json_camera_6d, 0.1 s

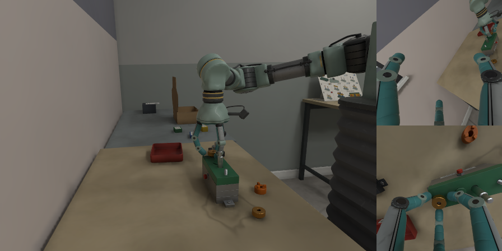R 73 77 746, 2 97 23, -63 19 -76, 37, tips 0 -26 147, 23 13 147, -23 13 146. L 272 -42 209, -89 2 46, 46 0 89, 142, tips 0 82 147, 71 -41 147, -71 -41 147. Base. Camera 337, -2 -97 -23
{"right": {"position": [0.073, 0.077, 0.746], "rotation": [0.779, 0.129, -0.613, -0.626, 0.189, -0.756], "gripper": 0.037, "thumb": [0.000, -0.026, 0.147], "index": [0.023, 0.013, 0.147], "middle": [-0.023, 0.013, 0.146]}, "left": {"position": [0.272, -0.042, 0.209], "rotation": [-0.017, -1.000, 0.010, 0.461, 0.001, 0.887], "gripper": 0.142, "thumb": [0.000, 0.082, 0.147], "index": [0.071, -0.041, 0.147], "middle": [-0.071, -0.041, 0.147]}, "base": [0.000, 0.000, 0.000]}

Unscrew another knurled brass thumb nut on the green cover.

{"right": {"position": [0.073, 0.077, 0.746], "rotation": [0.762, 0.134, -0.633, -0.647, 0.186, -0.739], "gripper": 0.038, "thumb": [0.000, -0.026, 0.147], "index": [0.024, 0.013, 0.147], "middle": [-0.023, 0.013, 0.146]}, "left": {"position": [0.272, -0.042, 0.209], "rotation": [-0.018, -1.000, 0.010, 0.461, 0.001, 0.887], "gripper": 0.142, "thumb": [0.000, 0.082, 0.147], "index": [0.071, -0.041, 0.147], "middle": [-0.071, -0.041, 0.147]}, "base": [0.000, 0.000, 0.000]}
